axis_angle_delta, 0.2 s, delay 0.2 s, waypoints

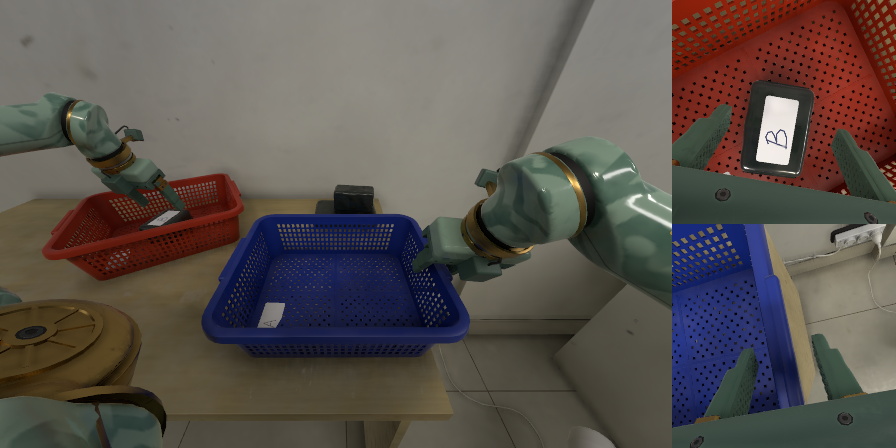R 591 140 88, 26 41 -87, 70 -70 -12, 50. L 319 717 95, 29 22 -93, 58 -82 -1, 92. Camera 278 63 353, 59 59 -55, 71 -71 0

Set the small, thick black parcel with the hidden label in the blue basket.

right position: 0.0 -0.1 0.3; rotation: -0.29 0.92 -0.28 0.4
left position: 6.1 -3.9 6.3; rotation: 0.07 -0.10 -0.99 16.0
